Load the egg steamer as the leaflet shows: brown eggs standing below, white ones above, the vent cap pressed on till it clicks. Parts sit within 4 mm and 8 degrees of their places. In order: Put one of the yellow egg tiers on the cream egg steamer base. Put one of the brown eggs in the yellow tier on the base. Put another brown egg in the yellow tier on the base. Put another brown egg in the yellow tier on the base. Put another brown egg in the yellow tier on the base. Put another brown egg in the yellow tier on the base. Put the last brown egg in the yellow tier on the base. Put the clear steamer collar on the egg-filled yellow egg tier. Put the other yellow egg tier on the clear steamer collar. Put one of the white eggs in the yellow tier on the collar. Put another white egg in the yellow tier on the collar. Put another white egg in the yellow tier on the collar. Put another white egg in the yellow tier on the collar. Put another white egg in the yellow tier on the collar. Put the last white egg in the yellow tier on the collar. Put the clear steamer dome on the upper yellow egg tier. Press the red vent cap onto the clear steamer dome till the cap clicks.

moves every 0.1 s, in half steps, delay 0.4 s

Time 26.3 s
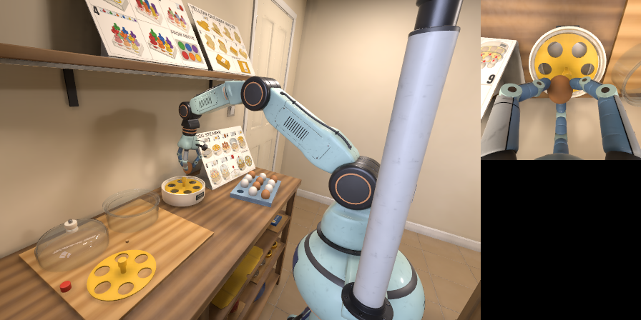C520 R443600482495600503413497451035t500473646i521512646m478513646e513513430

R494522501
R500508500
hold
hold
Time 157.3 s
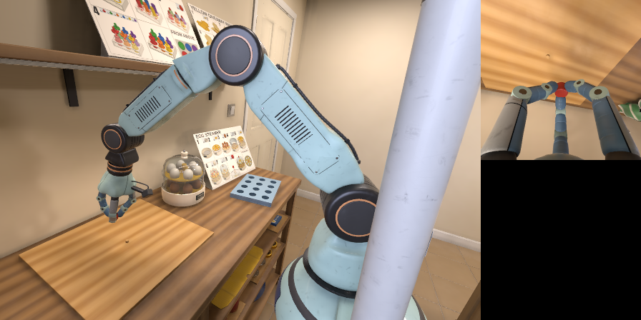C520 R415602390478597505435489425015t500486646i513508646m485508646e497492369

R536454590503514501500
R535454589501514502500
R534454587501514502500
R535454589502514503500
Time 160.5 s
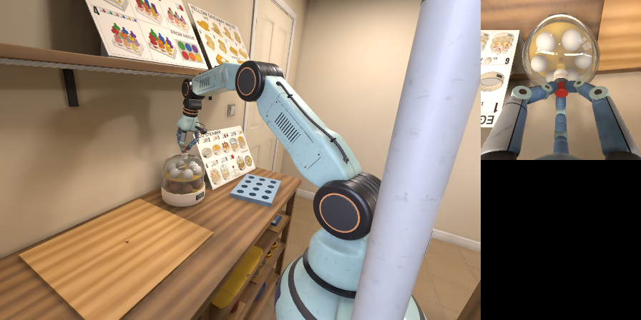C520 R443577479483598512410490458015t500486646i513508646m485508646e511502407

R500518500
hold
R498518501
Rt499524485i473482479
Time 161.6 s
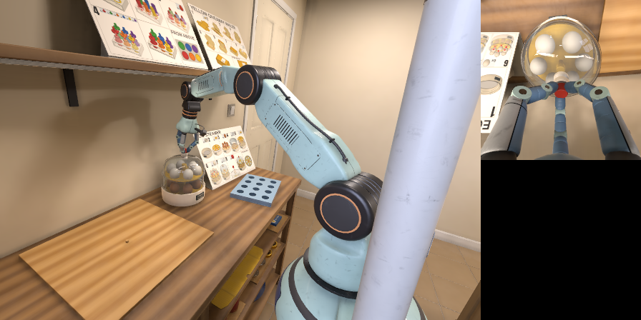C520 R443579479485598511410491457014t500486646i512508645m485508646e510505408

Rt499524486
Rt499524486
Rt499522487i474484482m529484479
Rt499517491i480487488m524487485
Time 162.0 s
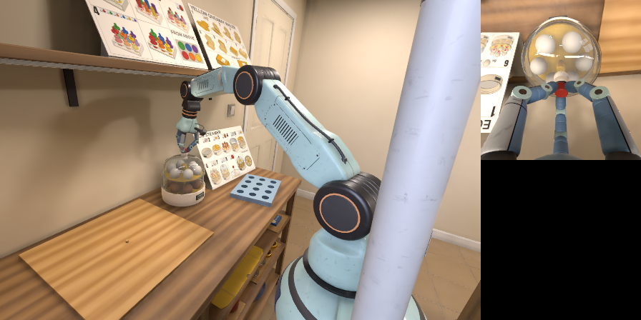C520 R443578479485598510410491458015t500486646i513508645m485508646e510505408

Rt499517491
Rt499517491i480487487
Rt499518490i479488486m523487485
Rt499518490i478488486
Rt499518490
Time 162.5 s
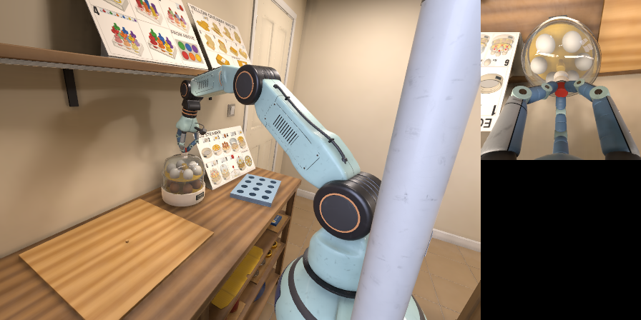C520 R443578479485598510410491458015t500486646i514508646m486508646e510504408

R500502500t499518490
R500506500t499518490i478489486
Rt499518490
Rt499519490i476488485m524485484
Rt499520489i475487484m525484482
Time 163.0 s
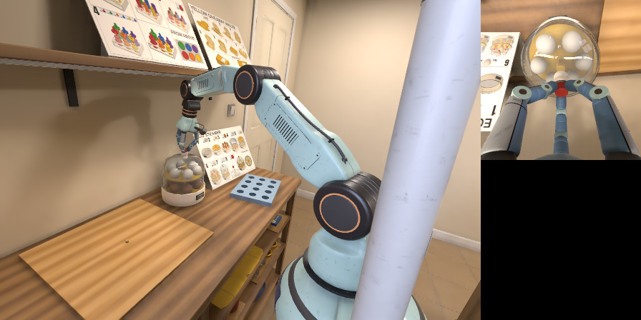C520 R443578479485598510410491458015t500486646i515507646m486509646e510504408

Rt499522487i474486482m527483480
Rt499518490i478489486m523486485
R500504500t500506497i492496496m508495496
Rt500499500i501500500m499501500
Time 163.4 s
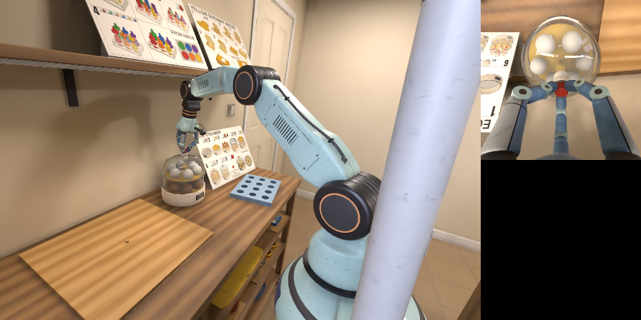C520 R443578479485598510410491458015t500486646i514507646m486509646e510505408

Rt500497500i503502500m498502500
R502500499503500501500t500495500i504502500m496502500
R502488499506500510500t500482500i515509500m486508500
R505476497511500519500t500472500i524514500m473515499
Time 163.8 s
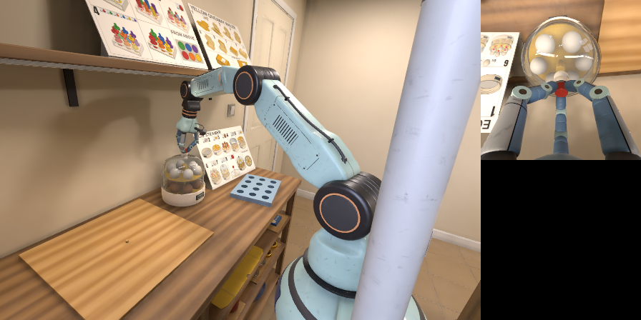C520 R443578479485598510410491458016t500485646i514507646m485509646e510505408

R512468493512500521500t500470500i526516501m473515500
R522466486511500519500i518511500m483510500
R545466475501500502500
R566466462491500485500t500497500
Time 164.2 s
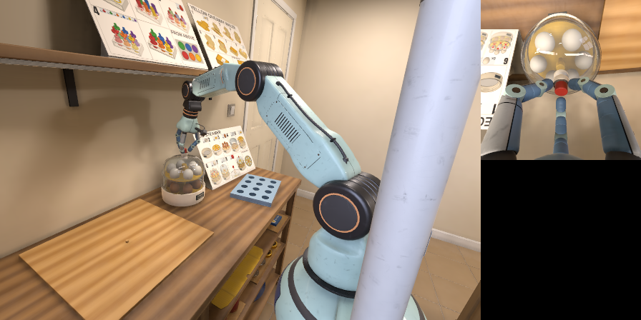C520 R443577479480597513410488457039t500472647i524513646m476514647e511502407

R578468455490500483500
R584472454492500486500
R584472454493500488500
R575476457495500491500
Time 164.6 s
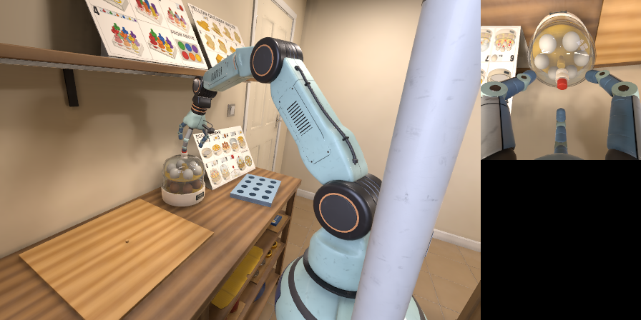C520 R450570475474595517411484457088t500448647i545526647m455526647e519490399

R559482466496500493500
R542486477
R521494488498500497500
R507498496
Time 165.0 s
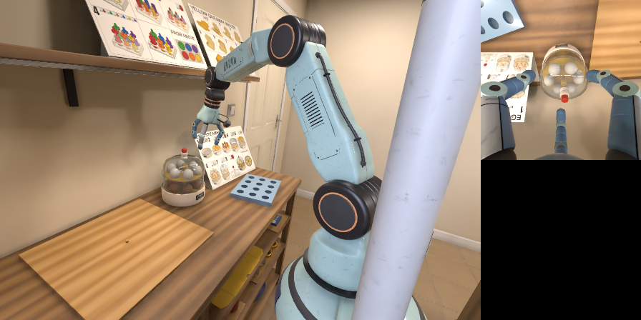C520 R468563465482598513410489457090t500447647i546526646m454527647e528480391

hold
hold
hold
hold
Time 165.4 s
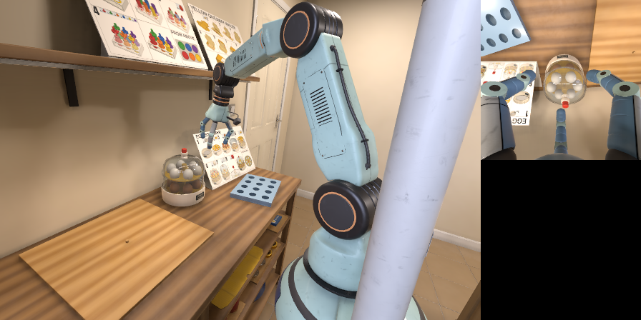C520 R476561461485598511410491457090t500447647i546526646m454527647e534475385

hold
hold
hold
hold
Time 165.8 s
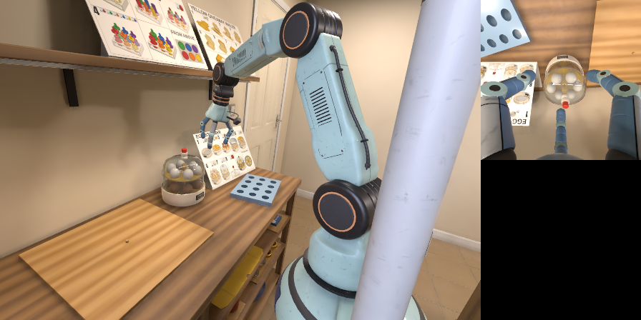C520 R476561461485598511410491458090t500447647i546526646m454527647e534475385

hold
hold
hold
hold
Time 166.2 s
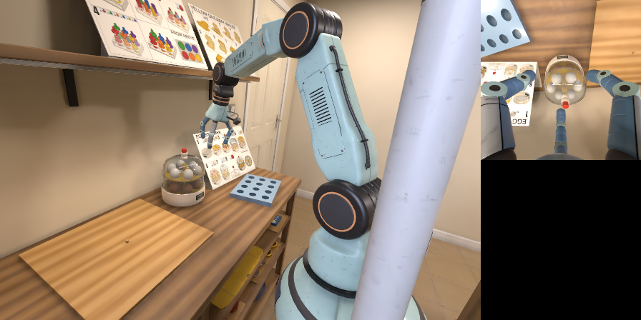C520 R476561461485598511410491458090t500447647i546526646m454527647e534475385

done
